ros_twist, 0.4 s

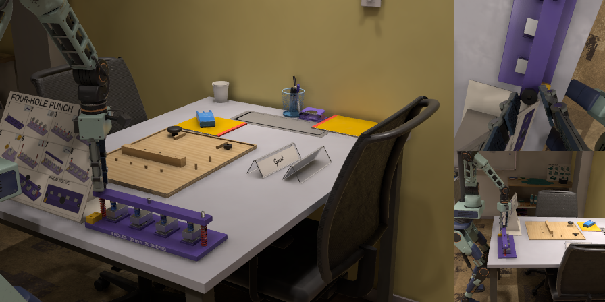R 301 -145 119, 0 0 -100, -81 -59 0, 37. Base. Camera -712 -1403 762, 72 60 -34, 63 -78 -2

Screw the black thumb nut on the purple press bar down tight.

twist: {linear: {x: 0.001, y: 0.001, z: 0.001}, angular: {x: 0.00, y: 0.00, z: 0.19}}
gripper: {position: 0.037}
cmd_vel: {linear: {x: 0.000, y: 0.000}, angular: {z: 0.000}}
